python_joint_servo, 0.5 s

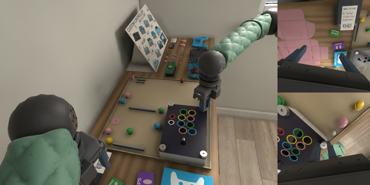R joints 84 45 -85 123 -94 93 94, 629 -115 870, 0 0 -100, -28 -96 0, 22. L joints 106 62 -93 105 100 -98 43, 742 394 1043, 0 0 -100, 0 -100 0, 110. Torso joints 550. Base. Camera 514 461 1447, 46 -61 -65, -84 -52 -11
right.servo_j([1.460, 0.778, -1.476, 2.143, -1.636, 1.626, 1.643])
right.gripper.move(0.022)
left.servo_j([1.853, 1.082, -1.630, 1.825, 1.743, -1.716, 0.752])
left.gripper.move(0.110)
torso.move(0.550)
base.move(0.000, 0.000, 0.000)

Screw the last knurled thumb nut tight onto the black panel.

right.servo_j([1.446, 0.777, -1.454, 2.143, -1.637, 1.642, 2.710])
right.gripper.move(0.000)
left.servo_j([1.856, 1.080, -1.629, 1.823, 1.745, -1.720, 0.752])
torso.move(0.547)
